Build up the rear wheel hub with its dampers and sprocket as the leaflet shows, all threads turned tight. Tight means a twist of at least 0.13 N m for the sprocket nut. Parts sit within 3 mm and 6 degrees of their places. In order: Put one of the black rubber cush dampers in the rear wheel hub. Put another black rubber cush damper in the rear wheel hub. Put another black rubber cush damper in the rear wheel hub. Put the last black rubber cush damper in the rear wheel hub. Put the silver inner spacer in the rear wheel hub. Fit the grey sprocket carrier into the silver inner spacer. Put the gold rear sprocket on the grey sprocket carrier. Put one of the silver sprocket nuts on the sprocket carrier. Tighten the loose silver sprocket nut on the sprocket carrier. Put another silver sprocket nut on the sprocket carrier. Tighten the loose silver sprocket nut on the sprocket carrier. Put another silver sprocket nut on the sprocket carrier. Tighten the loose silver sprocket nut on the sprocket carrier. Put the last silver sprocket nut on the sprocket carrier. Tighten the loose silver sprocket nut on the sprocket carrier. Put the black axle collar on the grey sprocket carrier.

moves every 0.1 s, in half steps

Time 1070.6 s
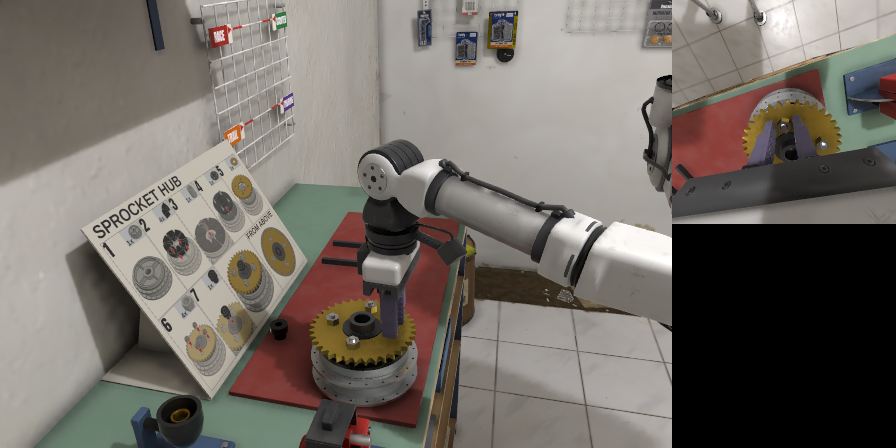C525 R515616407500600499473499404024e587573356

R500500500501378501500
R500500500501378501500e499502501
R500500500500378500500e501480499
R500500500500378500500e503460497
R500500500501378501500e504466498
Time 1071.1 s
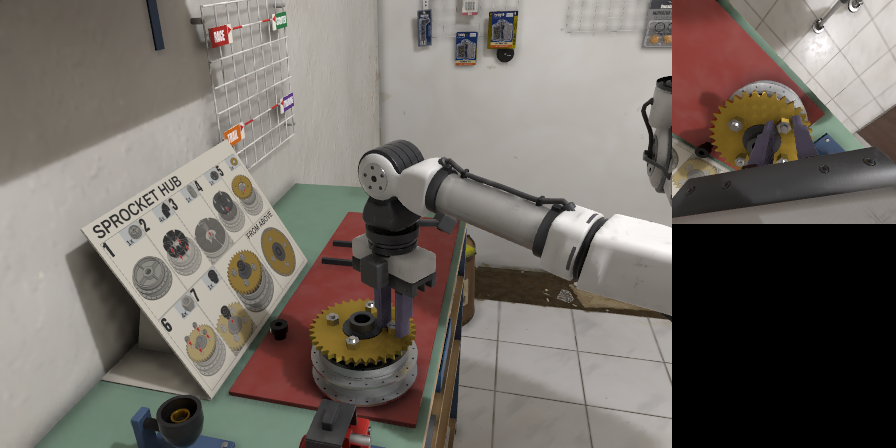C525 R515616407500600499573499432024e588569355

R500498500501380501500
R500502500500380500500e500496500
R500500500500386500483
R500500500500426500500
hold
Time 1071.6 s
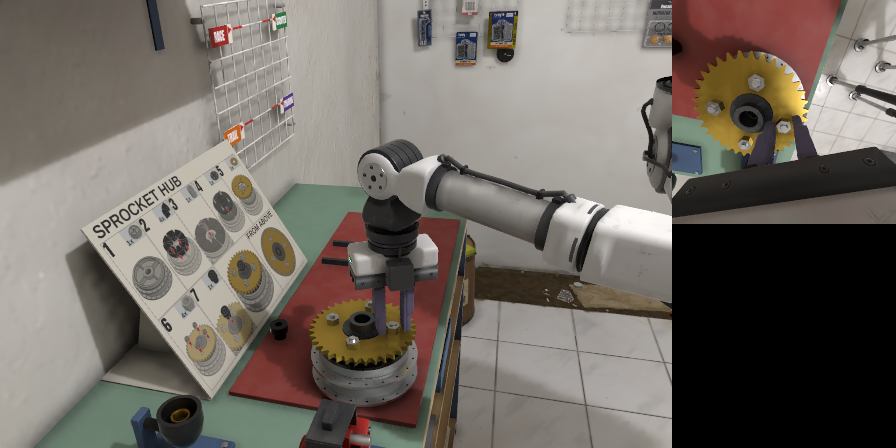C525 R515616407500600499598500521024e588567355

hold
R500500500500500500500
hold
hold
hold
R500500500500548500500e500498500
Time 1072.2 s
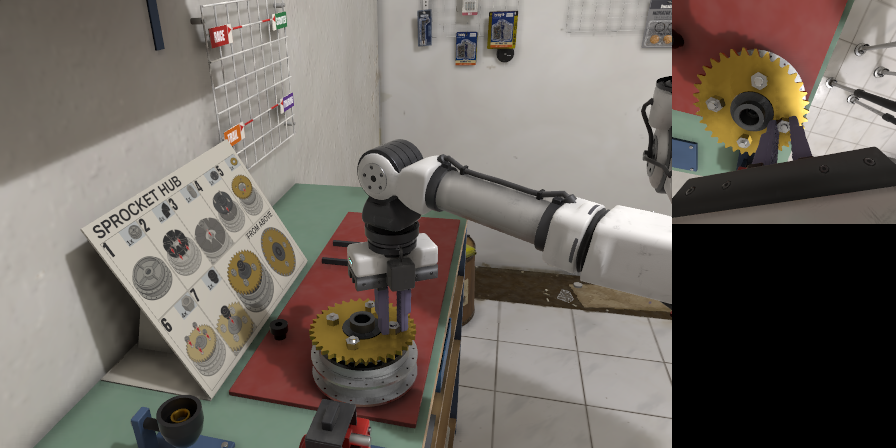C525 R515616407500600499598500520016e588567355

R500500500500598500500
R500500500500622500500
R500500500500622500500e501504499
R500500500500622500500
R500500500499622499500e497500500
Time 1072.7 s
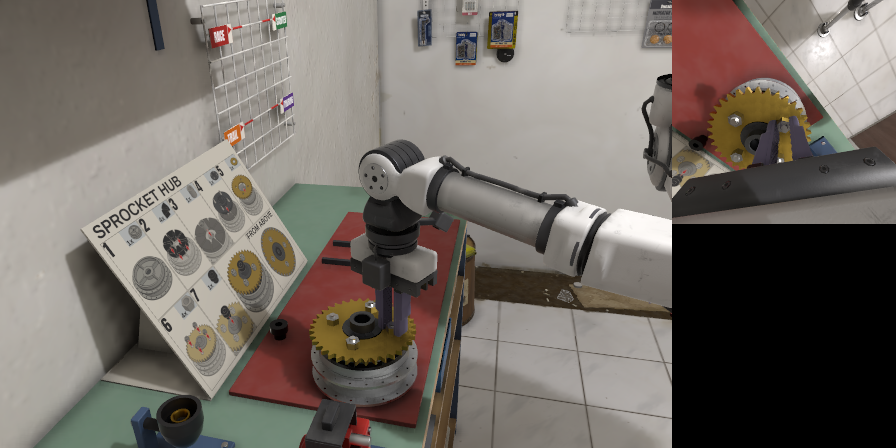C525 R515616407499600499565500424016e588569355

R500500500499622499500e497502500
R500500500499622499500e500498500
R500500500499622499500
R500500500499622499500e497500500
R500500500499622499500
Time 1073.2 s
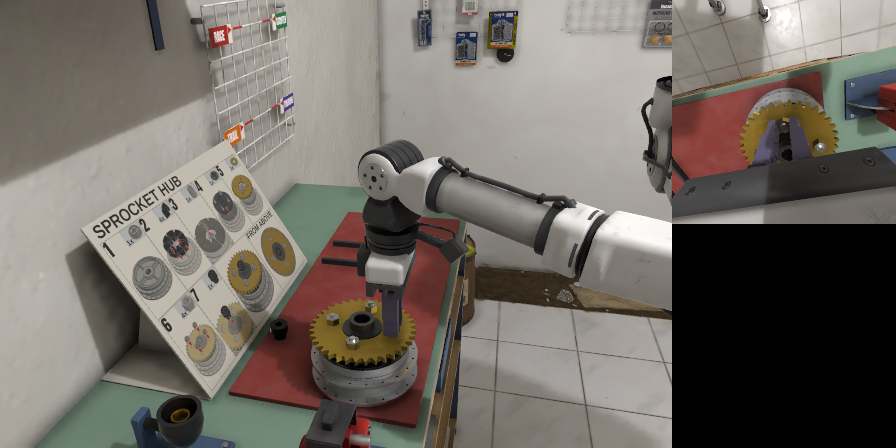C525 R515616407499600499462499408016e588569355

R500500500500622500500e500500500
R500500500500622500500
R500500500499624499500e501498499
R500500500499624499500
R500500500500622500500
